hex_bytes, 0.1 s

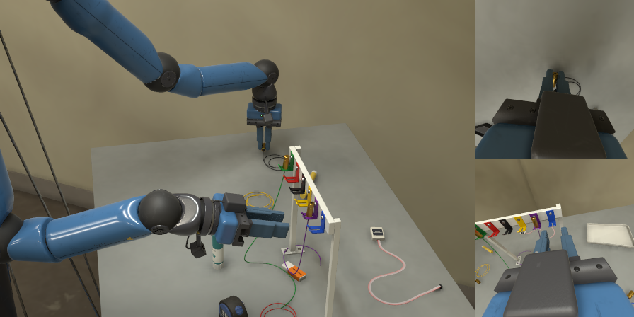R 79 799 1068, 95 26 19, 20 0 -98, 26. L 80 1049 1783, 1 100 2, 99 -1 -11, 11. Base. Camera 1929, 0 52 85, 100 0 0

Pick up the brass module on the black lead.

800800800800800800B7D7DA7E675B7A289580EFEB800800800
